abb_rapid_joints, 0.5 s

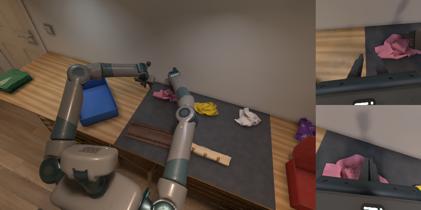R joints 101 0 -111 36 -79 64 -152, 911 -33 922, 44 6 -90, 15 -99 0, 2. L joints 121 18 -125 78 100 -59 60, 812 139 991, 47 3 -88, 8 -100 1, 35. Torso joints 571. Base. Camera -45 -238 1820, 64 22 -74, 36 -93 3
T_ROB_R: MoveAbsJ [101.3,-0.1,-110.7,35.5,-78.7,63.7,-152.4], vmax, fine, tool0;
T_ROB_R: g_MoveTo 2.2;
T_ROB_L: MoveAbsJ [121.3,18.4,-124.7,77.9,100.1,-59.4,60.0], vmax, fine, tool0;
T_ROB_L: g_MoveTo 35.0;
Set_torso [571.3];
Set_base [0.0,0.0,0.0];

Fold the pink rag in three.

T_ROB_R: MoveAbsJ [108.8,7.4,-111.4,51.6,-80.8,63.6,-142.9], vmax, fine, tool0;
T_ROB_R: g_MoveTo 5.5;
T_ROB_L: MoveAbsJ [121.3,18.4,-124.7,78.0,100.1,-59.4,60.1], vmax, fine, tool0;
Set_base [0.0,0.1,0.0];
